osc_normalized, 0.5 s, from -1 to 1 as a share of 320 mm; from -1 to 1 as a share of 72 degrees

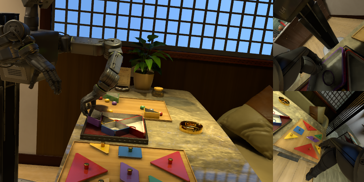R 365 -441 263, 0 0 -100, 100 0 0, 81, tips 13 -10 103, 18 89 104, 3 90 105, -11 90 102, -24 88 86. L 369 -25 56, 6 1 -100, 97 23 7, 0, tips 13 -34 104, 19 -43 105, 5 -43 105, -8 -36 47, -18 -35 43. Base. Camera 881 -1416 539, -20 95 -23, 97 23 10

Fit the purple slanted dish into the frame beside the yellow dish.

[0.000, 0.000, 0.000, 0.000, 0.000, 0.000, -1.00, 0.000, 0.000, 0.000, 0.000, 0.000, 0.000, 0.000, 0.000, 0.000, 0.000, 0.000, 0.000, 0.000, 0.000, 0.000, 0.000, 0.000, -0.045, 0.000, 0.000, 0.000, 1.00, 0.000, 0.000, 0.000, 0.000, 0.000, 0.000, 0.000, 0.000, 0.000, 0.000, 0.000, 0.000, 0.000, 0.000, 0.000, 0.000, 0.000, 0.000]
